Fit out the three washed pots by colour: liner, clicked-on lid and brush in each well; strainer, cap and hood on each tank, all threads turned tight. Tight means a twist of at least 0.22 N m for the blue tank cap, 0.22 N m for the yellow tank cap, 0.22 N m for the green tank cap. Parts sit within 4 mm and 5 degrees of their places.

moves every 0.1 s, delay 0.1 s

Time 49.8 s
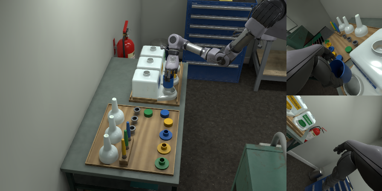C539 R671748704477577560419451532096t515488623i526605624m505606625r484606622l460602603e778692653 L540759611500600500524500597060t515493624i524419625m505419625r488457556l472460550e616713594

L504515510
L501514502
L500512500
L500513501
L500515500
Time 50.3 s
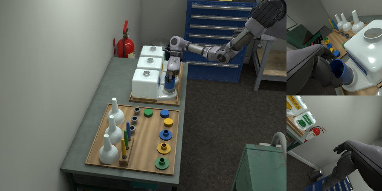C539 R671748704477577560419451532096t515488623i526605624m505606625r484606622l460602603e778692653 L542767617498600500524501597060t515493624i524419625m505419625r488457556l472460550e617711597

L500519500
L500524499
L500526499
L500525500
L500519500
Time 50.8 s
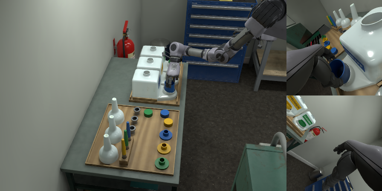C539 R671748704477577560419451532096t515488623i526605624m505606625r484606622l460602603e778692653 L542777617498600500524501597060t515493624i524419625m505419625r488457556l472460550e615710598

L500514500
L500507500
hold
hold
hold
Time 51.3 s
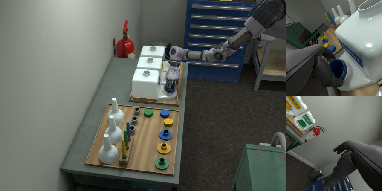C539 R671748704477577560419451532096t515488623i526605624m505606625r484606622l460602603e778692653 L542784617498600500524501597060t515493624i524419625m505419625r488457556l472460550e613709599

Lt500490500i500505499m500505499
Lt500497500i500502500m500502500
Lt500501500i500499500m500499500
hold
Li500499500m500499500
Lt500501500i500499500m500499500
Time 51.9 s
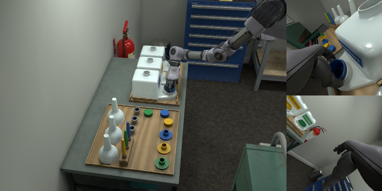C539 R671748704477577560419451532096t515488623i526605624m505606625r484606622l460602603e778692653 L542783617498600500524501597063t515495624i524417625m505417625r488457556l472460550e613709599

Lt500503500i500497500m500497500
Lt500506500i501492500m500492500r500501503l500501503
Lt500504500i501492500m500492500r500501505l500501504
Lt500501500r500501505l500501505
Lr500501505l500501505
